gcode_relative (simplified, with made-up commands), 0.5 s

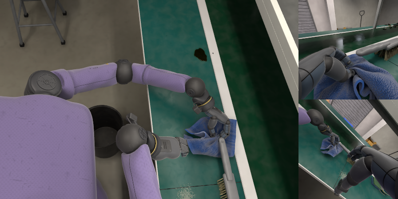R 523 -5 944, 0 0 -100, 100 0 0, 83, tips 17 -11 104, 26 92 107, 7 92 107. L 739 88 771, -11 -63 -77, -97 23 -4, 2, tips 18 -28 105, 26 -46 107, 7 -46 107. Camera 415 -280 1767, 9 48 -87, 99 -13 3

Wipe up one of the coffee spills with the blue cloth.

T1 G91 G1 X-0.1 Y0.2 Z0.0
T2 G91 G1 X0.8 Y69.0 Z-0.3 A2.8 B-0.5 C0.4 S0.0
